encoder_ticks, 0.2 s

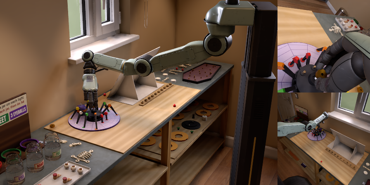R joints 19 60 36 35 -112 -109, 714 -116 105, -1 1 -100, -15 99 1, 17, tips 19 37 148, 31 72 150, 8 75 149, -13 51 67. Torso joints 548. Base. Camera 281 1857 979, 9 -92 -37, -100 -10 1
2269,2731,2459,2450,773,807,17,19,37,148,31,72,150,8,75,149,-13,51,67,548,0,0,2048

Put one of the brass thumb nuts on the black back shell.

2268,2728,2463,2450,773,808,3,21,51,144,30,65,148,8,68,147,-13,51,68,548,0,0,2048
